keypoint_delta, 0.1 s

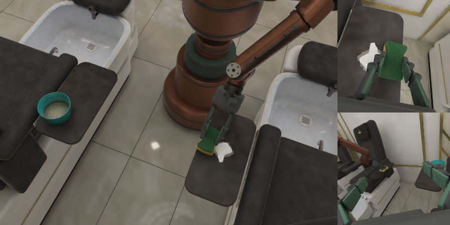R -140 718 1123, 23 15 -96, -97 3 -23, 138. L 207 1012 525, -31 76 -57, -88 0 47, 44. Camera 1056, 4 85 52, 100 -5 0

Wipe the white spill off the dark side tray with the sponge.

R500500500 L500500500504500498496500502
